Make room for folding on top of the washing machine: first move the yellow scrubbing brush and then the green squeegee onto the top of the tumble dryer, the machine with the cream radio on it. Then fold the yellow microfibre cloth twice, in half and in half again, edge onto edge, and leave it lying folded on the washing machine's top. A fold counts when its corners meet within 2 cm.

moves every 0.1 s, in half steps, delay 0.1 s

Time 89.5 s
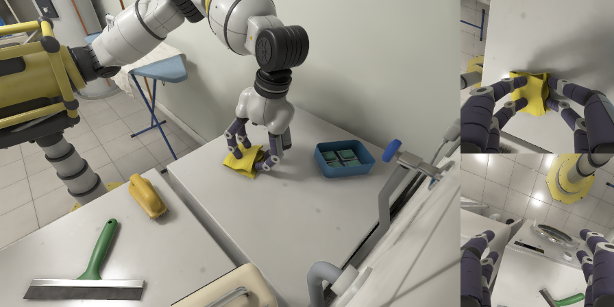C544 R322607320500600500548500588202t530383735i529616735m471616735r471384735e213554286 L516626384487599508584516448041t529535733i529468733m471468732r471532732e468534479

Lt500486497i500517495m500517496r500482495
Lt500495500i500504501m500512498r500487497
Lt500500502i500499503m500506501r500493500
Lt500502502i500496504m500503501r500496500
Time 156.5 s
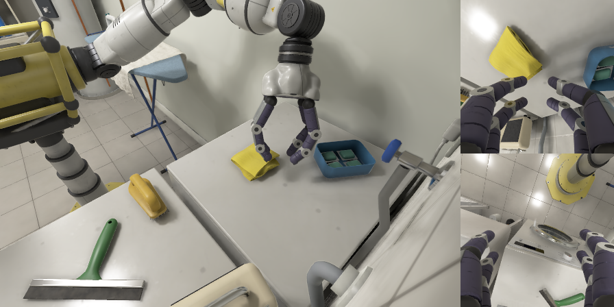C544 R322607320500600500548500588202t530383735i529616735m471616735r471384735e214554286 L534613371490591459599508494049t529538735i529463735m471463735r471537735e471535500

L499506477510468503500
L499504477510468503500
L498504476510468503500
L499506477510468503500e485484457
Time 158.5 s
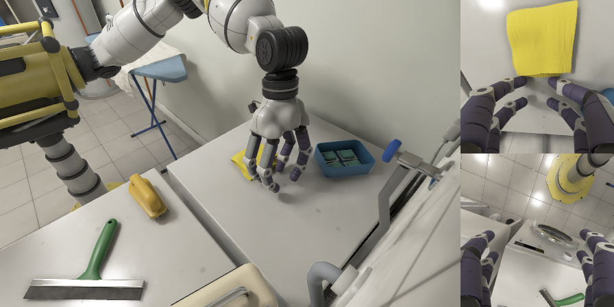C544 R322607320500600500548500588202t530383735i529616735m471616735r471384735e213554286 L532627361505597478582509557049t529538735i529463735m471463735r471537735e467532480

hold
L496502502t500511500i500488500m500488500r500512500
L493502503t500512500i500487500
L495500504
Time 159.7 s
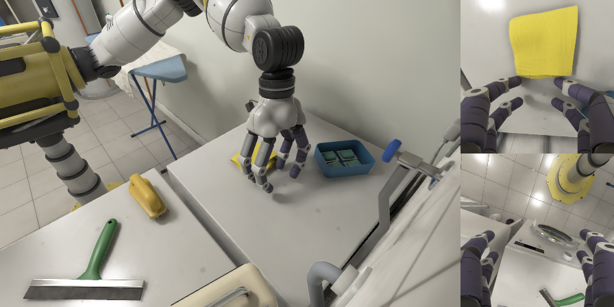C544 R322607320500600500548500588202t530383735i529616735m471616735r471384735e214554286 L530627362504597478582509557076t529552734i529450735m471451735r471550735e466531482

Lt500494499i500510498m500510498r500490498
L498500499i500506499r500494499
Li500503500m500503500r500498500
Li500500501m500500501r500500501
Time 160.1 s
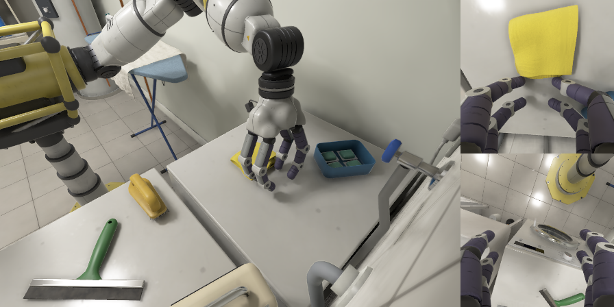C544 R322607320500600500548500588202t530383735i529616735m471616735r471384735e214554286 L529627362504597478582509557062t529546733i529459733m471460733r471541733e466530482

Lt500499501
L503500500t500500501i500499501m500498501r500501501
L504500498
L505500496m500500501
L506500495t500499500
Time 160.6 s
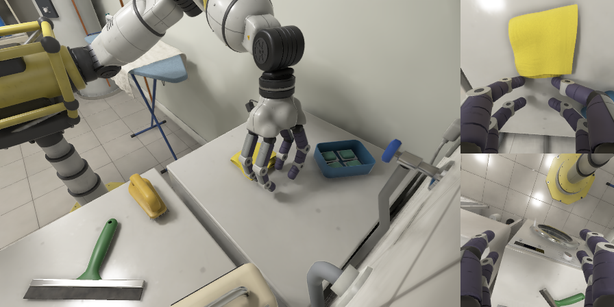C544 R322607320500600500548500588202t530383735i529616735m471616735r471384735e214554286 L530627362504597478582509557062t529546734i529458734m471459734r471542734e466531482

L507498493t500503500i500493500m500492500r500507500
L510498493t500504501i500492501m500491500r500508501
L510496493t500504500
L511492491i500497500
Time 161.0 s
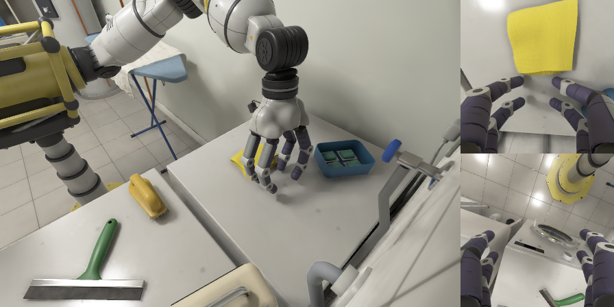C544 R322607320500600500548500588202t530383735i529616735m471616735r471384735e214554286 L531626361504597478582509557069t529548735i529453734m471454735r471546734e466532479

L515486493r500501500
L514478498
L510480500
L504488498498500499500
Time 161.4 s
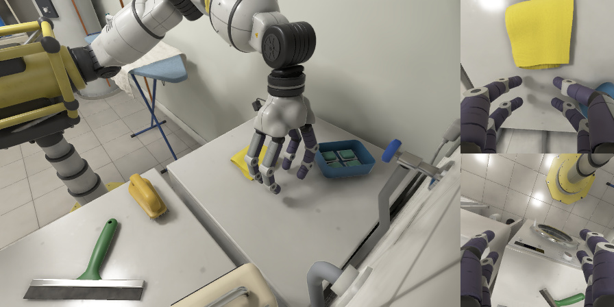C544 R322607320500600500548500588202t530383735i529616735m471616735r471384735e214554286 L534623360504597478582510557074t529550734i529451734m471451735r471549735e466532476

hold
L500502500
hold
L501490506499500502500
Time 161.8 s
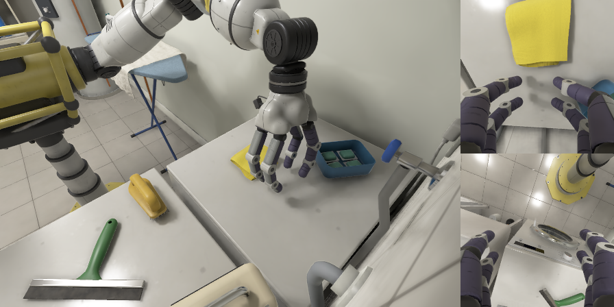C544 R322607320500600500548500588202t530383735i529616735m471616735r471384735e214554286 L535622359504597477582510556074t529550734i529451734m471451735r471550735e466532476

L505478516495500506500
L508472530493500510500
L505478544492500511500
L502488551492500511500
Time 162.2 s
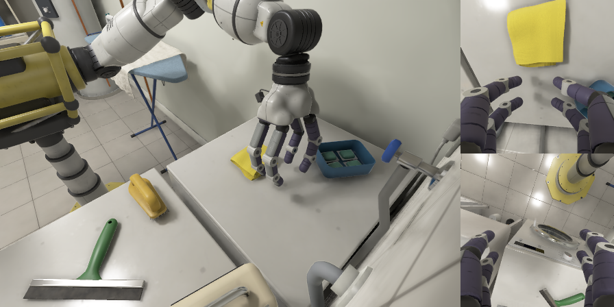C544 R322607320500600500548500588202t530383735i529616735m471616735r471384735e213555286 L535618363501597475581514556074t529550734i529451734m471451735r471550735e467532480

L500496552493500513500e519520563
L496504549493500513500e518522560
L493512544495500511500
L488514533497500508500
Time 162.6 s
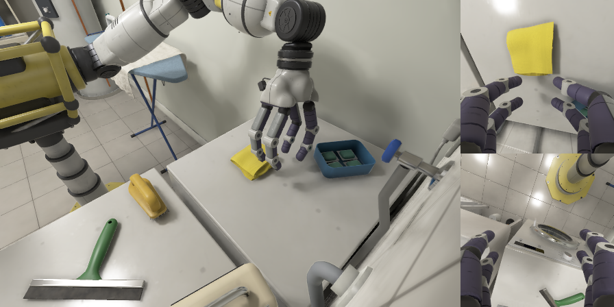C544 R322607320500600500548500588202t530383735i529616735m471616735r471384735e213555286 L535617373493595469580524555074t529550734i529451734m471451735r471550735e471535494

L485514517499502504500
L488512503
L491508496
L490506493
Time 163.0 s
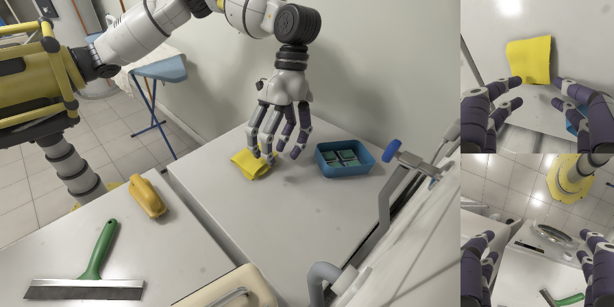C544 R322607320500600500548500588202t530383735i529616735m471616735r471384735e213554286 L532620378490594467579528554074t529550734i529451734m471451735r471550735e472536501

L491506491
L494508491
L494508491
L491506491
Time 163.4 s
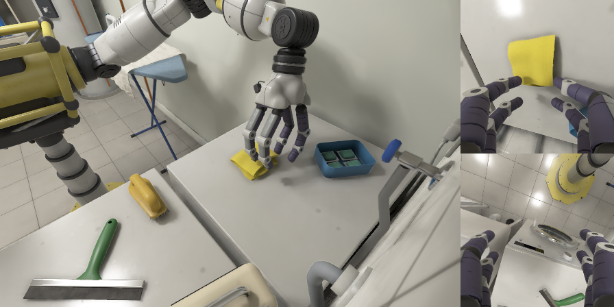C544 R322607320500600500548500588202t530383735i529616735m471616735r471384735e214554286 L531621376490594468579528554074t529550734i529451734m471451735r471550735e472536500

L491504491
L493504493
L494504491
hold
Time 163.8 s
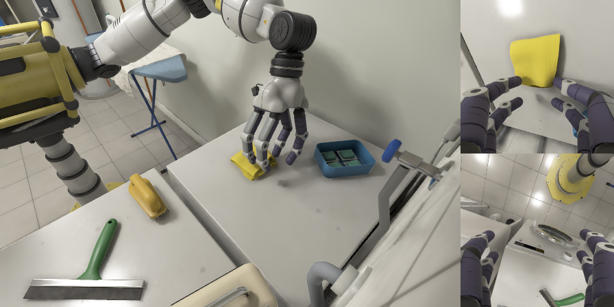C544 R322607320500600500548500588202t530383735i529616735m471616735r471384735e214554286 L529622374489594468579527554074t529550734i529451734m471451735r471550735e472536499

hold
L500500500
hold
hold
L501500498
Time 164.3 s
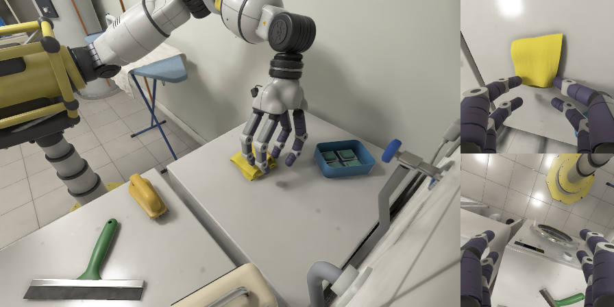C544 R322607320500600500548500588202t530383735i529616735m471616735r471384735e214554286 L528623373489594468579528554074t529550734i529451734m471451735r471550735e471536498

L502502497
L504504498
L506504499
L509502501
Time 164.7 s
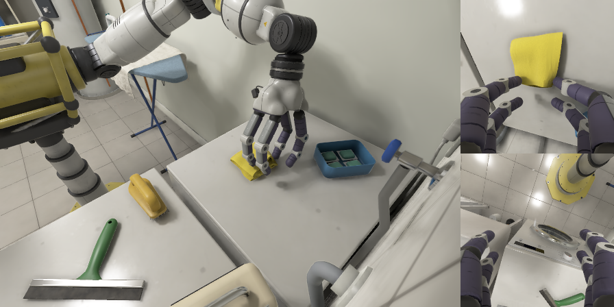C544 R322607320500600500548500588202t530383735i529616735m471616735r471384735e214554286 L529623373489594468579528554074t529550734i529451734m471451735r471550735e472536498

L509500501
L510500503
L511500505
L511500505
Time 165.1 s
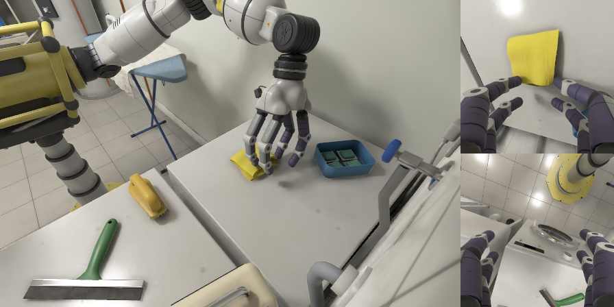C544 R322607320500600500548500588202t530383735i529616735m471616735r471384735e214554286 L531623373489594468579528554074t529550734i529451734m471451735r471550735e472537497

L511500508
L515498511
L515496513
L513490512
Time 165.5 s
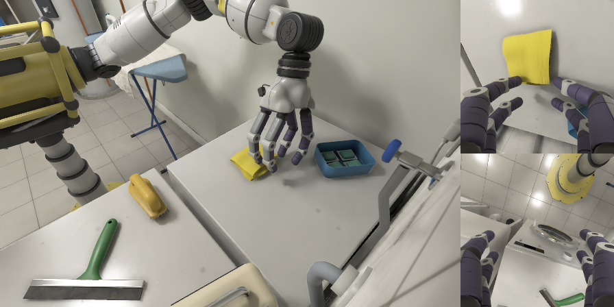C544 R322607320500600500548500588202t530383735i529616735m471616735r471384735e213554286 L534623376489594468579528554074t529550734i529451734m471451735r471550735e472538497

L513482509
L508474506e499498502
L503472502e497496500
L502482501e498498499
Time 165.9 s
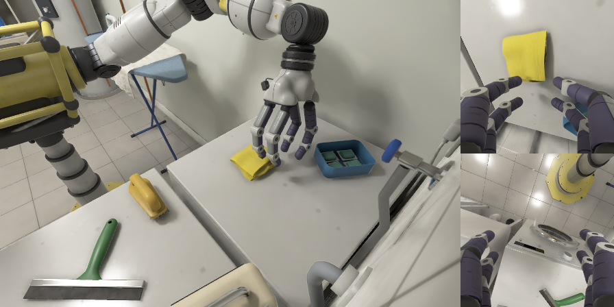C544 R322607320500600500548500588202t530383735i529616735m471616735r471384735e213554286 L536618378489594467579528554074t529550734i529451734m471451735r471550735e472538498

Le498498499
hold
hold
L499500502498504499500t500506500i500494500m500494500r500506500
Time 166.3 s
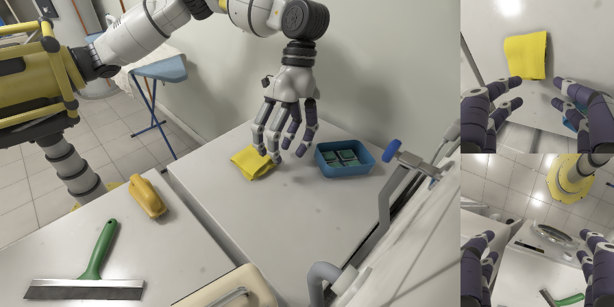C544 R322607320500600500548500588202t530383735i529616735m471616735r471384735e213554286 L536617378489594468579528554074t529550734i529451734m471451735r471550735e472537497

L499500502497508498500t500518500i500482500m500482500r500518500
L495498504494514498500t500529500i500471500m500471500r500529500
L492496504492522497500t500526500i500472500m500472500r500528500
L490498507491528496500t500516500i500482500
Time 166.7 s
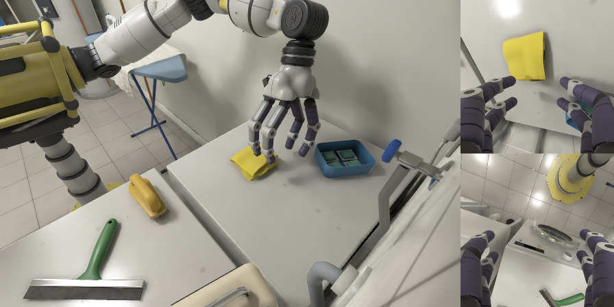C544 R322607320500600500548500588202t530383735i529616735m471616735r471384735e213554286 L535617378488593466584528546117t529572735i529430735m471430735r471570735e473538499

L487498508491530496500
L487498508491532496500
L487496508491534496500
L489498509489534495500
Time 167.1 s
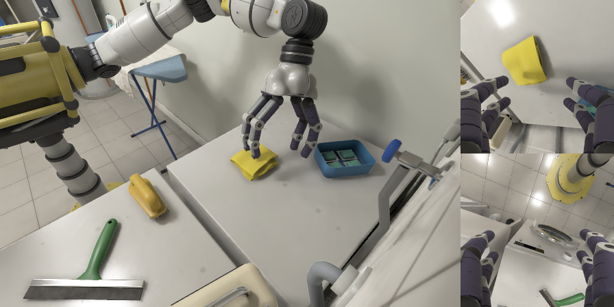C544 R322607320500600500548500588202t530383735i529616735m471616735r471384735e213554286 L532616380483591463594526522139t529582735i529418735m471417735r471583735e474541504

L490498507489534495500
L488498506490532497500
L488498506490532497500e509522504
L488498506491532496500e508524506
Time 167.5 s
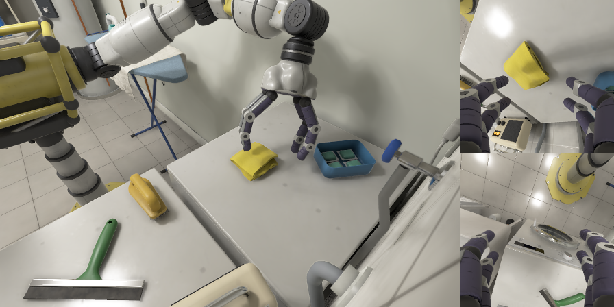C544 R322607320500600500548500588202t530383735i529616735m471616735r471384735e213554286 L530615381477589460597523495139t529582735i529418735m471417735r471583735e476544507

L487496508491534496500
L487496508491532496500
L488498506491532496500
L488498506491534496500
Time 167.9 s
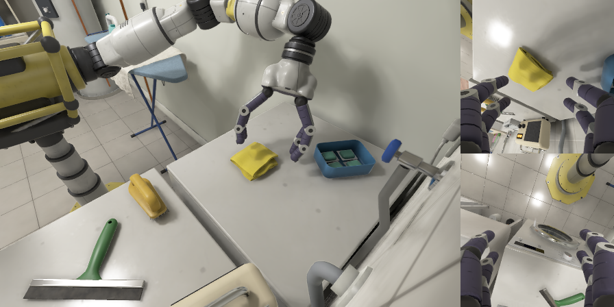C544 R322607320500600500548500588202t530383735i529616735m471616735r471384735e213554286 L526614383471587460593517468140t529582735i529418735m471417735r471583735e477549508

L486498505491534496500
L486498505491532496500
L488496506491532496500
L488496506491532496500
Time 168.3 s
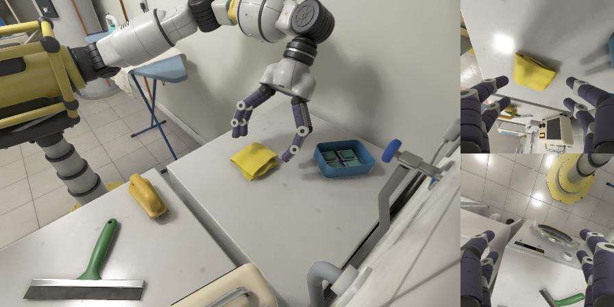C544 R322607320500600500548500588202t530383735i529616735m471616735r471384735e214554286 L523613384464585462582510444140t529582735i529418735m471417735r471583735e478551506

L488498506491532496500
L489500505491530496500
L493502503494526495500
L493512503497516498500
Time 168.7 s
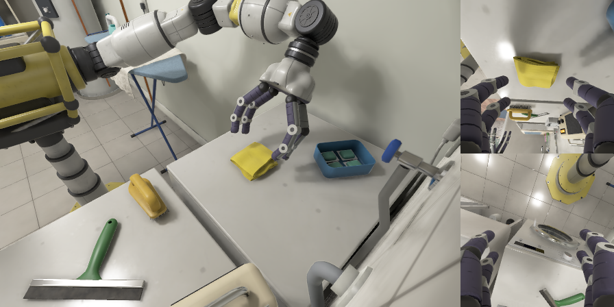C544 R322607320500600500548500588202t530383735i529616735m471616735r471384735e214554286 L521613386458584465566501425140t529582735i529418735m471417735r471583735e479552504

L493518503498508499500
L498512503
hold
hold
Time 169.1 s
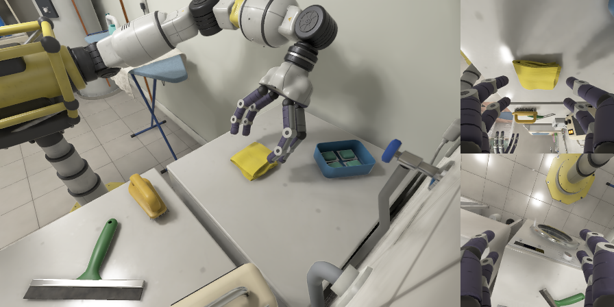C544 R322607320500600500548500588202t530383735i529616735m471616735r471384735e213554286 L520616386457584466561499421140t529582735i529418735m471417735r471583735e479553503

hold
L500512500e503510502
L500522500
L500528500e502502501
